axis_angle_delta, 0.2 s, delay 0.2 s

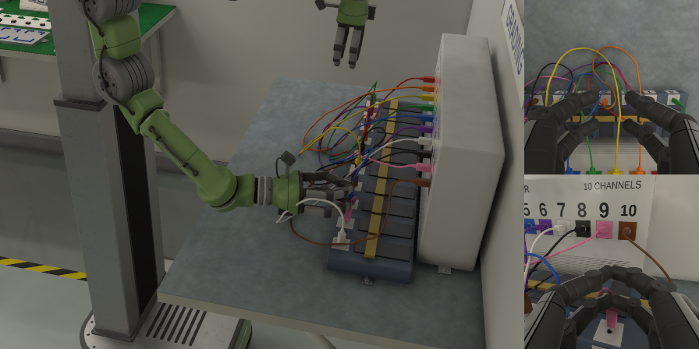R 506 -215 107, 97 24 -3, 24 -97 6, 0, tips 19 -4 145, 18 5 145, -18 5 143, -18 -5 143. L 444 158 240, -4 0 -100, 3 100 0, 28, tips 19 22 146, 18 -22 146, -18 -22 146, -18 22 146. Base. Camera 576 -1235 816, -19 81 -55, 97 25 2

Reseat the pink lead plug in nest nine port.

right position: -0.3 0.1 -0.3; rotation: 0.28 0.96 -0.04 0.3; thumb: 0.0 0.4 0.2; index: 0.0 -0.5 0.2; middle: 0.0 0.7 0.3; ring: 0.0 -0.6 0.3
left position: -0.1 0.1 0.0; thumb: 0.0 0.0 0.0; index: 0.0 0.1 0.0; middle: 0.0 0.0 0.0; ring: 0.0 -0.1 0.0
base: 0.0 0.0 0.0
